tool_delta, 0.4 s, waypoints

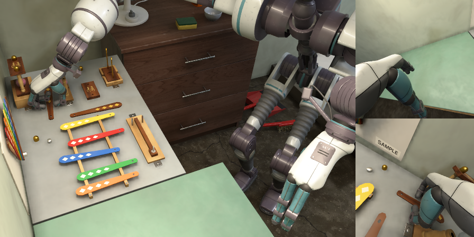R -428 919 1017, 0 100 1, -95 1 -32, 12, tips 24 35 134, 26 81 135, 8 54 93. L 292 670 472, 0 100 0, 60 0 80, 119, tips 22 14 152, 30 -130 154, 6 -130 154. Base. Camera 920, 3 68 73, 100 -5 0

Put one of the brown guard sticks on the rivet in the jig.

R498500507500499500499t500502500i500498500m500500499 L500500500 B500500500
